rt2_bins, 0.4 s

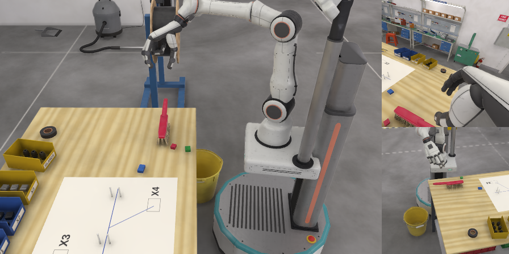R 592 -30 1090, 0 37 -93, 98 19 8, 60, tips 21 26 177, 33 107 178, 9 107 178, -14 57 94, -30 56 85. Camera 254 1300 1774, 12 -79 -60, -99 -15 0

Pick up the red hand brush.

0 128 129 100 128 128 128 142 128 128 128 128 128 128 128 128 128 128 128 128 128 128 128
